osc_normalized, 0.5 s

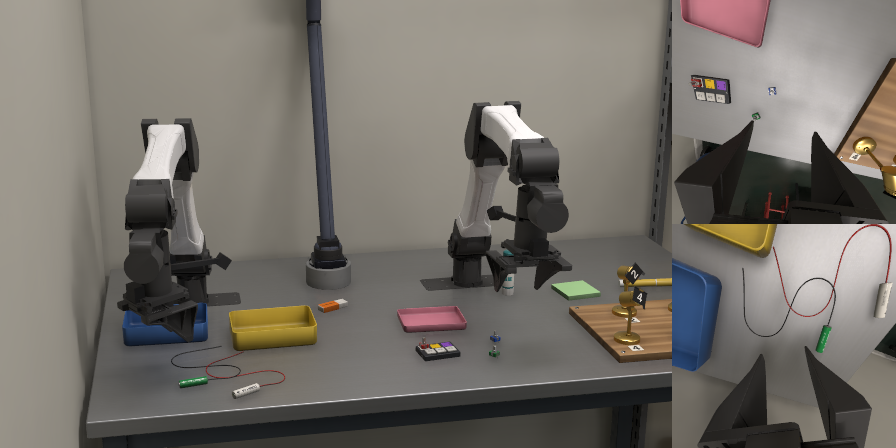R 399 -326 79, -4 1 -100, 85 53 -3, 52. L 401 292 122, 0 -4 -100, -5 100 -4, 75. Camera 2055 -308 776, -94 15 -29, 16 99 -1

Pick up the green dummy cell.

[0.313, 0.007, -0.128, -0.036, -0.062, -0.466, -0.39, 0.000, 0.000, 0.000, 0.000, 0.000, 0.000, -1.00]
